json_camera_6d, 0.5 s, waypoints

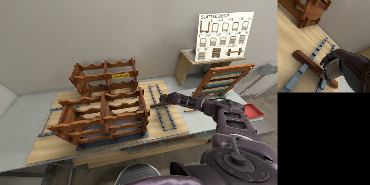R 188 84 805, 0 65 76, -18 -75 64, 15, tips 13 25 104, 20 53 105, 5 53 105, -9 34 55, -18 33 50. Base. Head -15 49. Camera 1525, 0 -65 -76
{"arm": {"position": [0.188, 0.084, 0.805], "rotation": [-0.984, 0.138, -0.115, -0.180, -0.747, 0.640], "gripper": 0.015, "thumb": [0.013, 0.025, 0.104], "index": [0.020, 0.053, 0.105], "middle": [0.005, 0.053, 0.105], "ring": [-0.009, 0.034, 0.055], "little": [-0.018, 0.033, 0.050]}, "base": [0.000, 0.000, 0.000], "head": [-0.267, 0.859]}

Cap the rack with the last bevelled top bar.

{"arm": {"position": [0.188, 0.100, 0.823], "rotation": [-0.984, 0.138, -0.117, -0.181, -0.746, 0.641], "gripper": 0.015, "thumb": [0.013, 0.025, 0.104], "index": [0.020, 0.053, 0.105], "middle": [0.005, 0.054, 0.105], "ring": [-0.009, 0.034, 0.055], "little": [-0.018, 0.033, 0.050]}, "base": [0.000, 0.000, 0.000], "head": [-0.268, 0.859]}
